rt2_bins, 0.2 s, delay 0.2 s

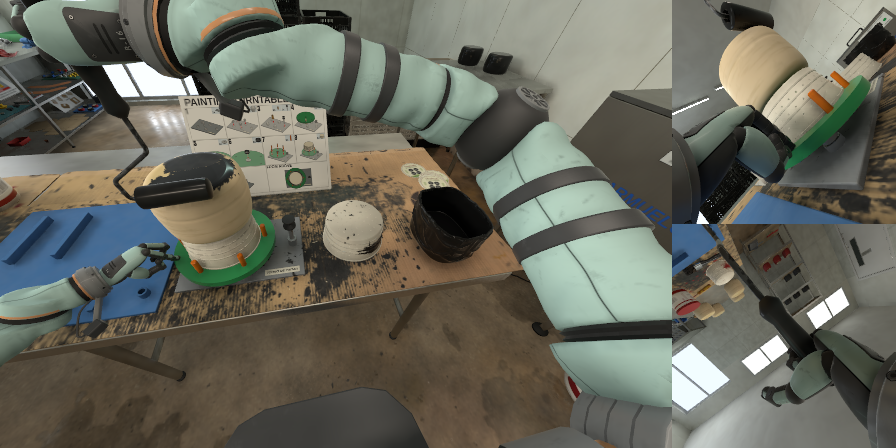R 487 199 1330, 79 60 15, -60 80 0, 8, tips 13 12 105, 18 33 54, 4 33 54. L 495 286 918, 46 -54 -70, -46 54 -71, 0, tips 18 -37 68, 15 -41 105, 5 -36 62. Base. Head -11 40. Camera 143 -14 1362, 66 -15 -74, -19 -98 3

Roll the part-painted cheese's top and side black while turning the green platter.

0 115 127 98 129 117 128 221 128 128 128 128 128 128 128 128 128 128 128 128 128 128 128 255 128 128 128 128 129 128 128 128 128 128 128 128 128 128
